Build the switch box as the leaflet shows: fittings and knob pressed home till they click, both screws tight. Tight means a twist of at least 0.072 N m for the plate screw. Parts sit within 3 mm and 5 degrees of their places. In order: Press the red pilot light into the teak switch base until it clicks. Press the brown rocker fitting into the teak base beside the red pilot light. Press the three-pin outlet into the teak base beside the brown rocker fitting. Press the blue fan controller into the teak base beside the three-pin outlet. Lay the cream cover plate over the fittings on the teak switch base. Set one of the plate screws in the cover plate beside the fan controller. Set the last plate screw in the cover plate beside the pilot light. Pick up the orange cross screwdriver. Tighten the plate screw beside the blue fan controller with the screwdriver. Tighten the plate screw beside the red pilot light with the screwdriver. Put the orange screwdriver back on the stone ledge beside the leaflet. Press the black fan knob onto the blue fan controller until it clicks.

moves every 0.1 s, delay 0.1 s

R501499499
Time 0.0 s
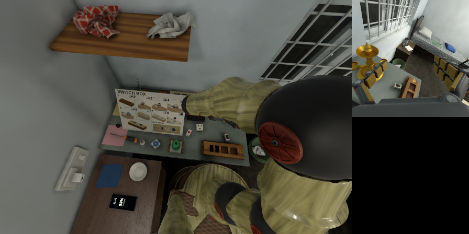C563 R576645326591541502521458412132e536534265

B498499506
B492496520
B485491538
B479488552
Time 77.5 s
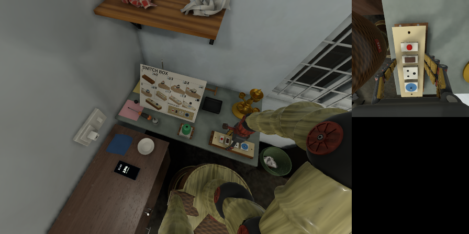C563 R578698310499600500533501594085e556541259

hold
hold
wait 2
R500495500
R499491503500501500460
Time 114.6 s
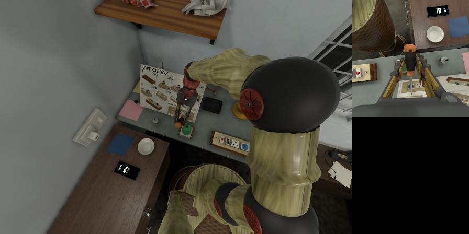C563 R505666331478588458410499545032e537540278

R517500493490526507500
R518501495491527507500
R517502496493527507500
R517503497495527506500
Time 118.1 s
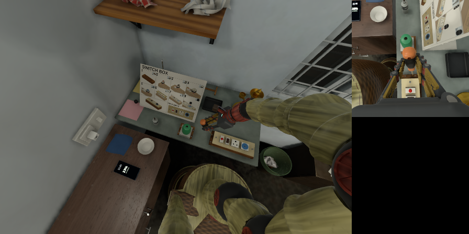C563 R540670326460590514533500594031e550531249

R516491494495500485500
R516492494495500485500
R516494494495500485500
R516495494495500486500
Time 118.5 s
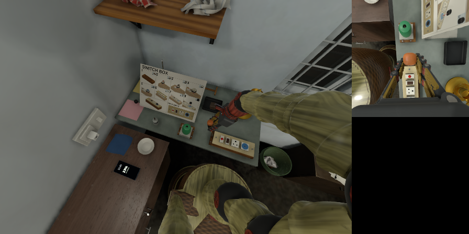C563 R547668324480598507534500594031e548528244

R514495494496500488500
R512496495496500490500
R509497496497500492500
R506498497498500494500
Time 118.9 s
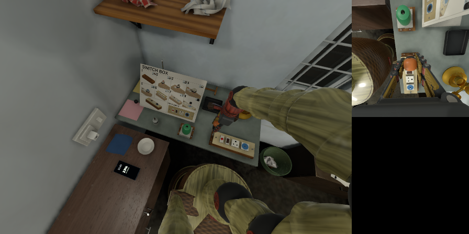C563 R552666322496600501534500594031e548527243

R504498497
hold
hold
R501499499500500499490
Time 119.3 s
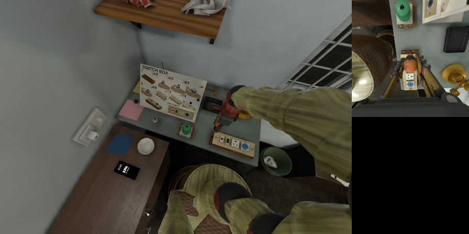C563 R553666321499600500534500594031e548527243

hold
hold
hold
hold
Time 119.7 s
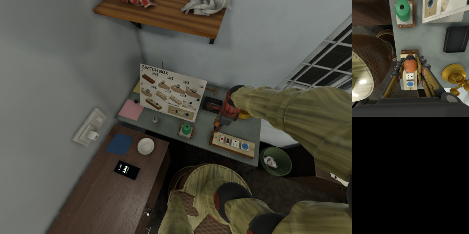C563 R553666321500600500534500594031e548527244

hold
hold
hold
R501494499
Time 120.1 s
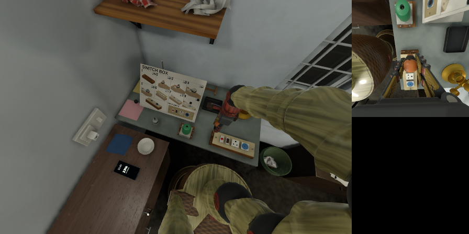C563 R553666321500600500534500594030e548527244

R501489499
R501484498500499500500
R502480498500497500500
R506475497500490500500
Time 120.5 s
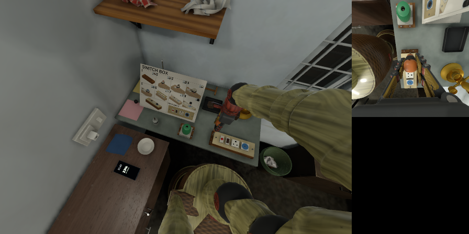C563 R553662321500600500533500594030e547527241

R510474495499481499500
R516477493499470499500
R521481492499461500500
R526486489499454500500
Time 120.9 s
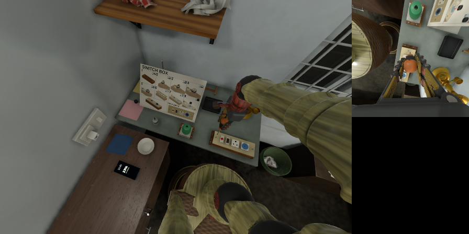C563 R558652319500600500499500600030e547526233

R530491487500450500500
R532495486500450499500
R532498486500450499500
R532499486499450499500
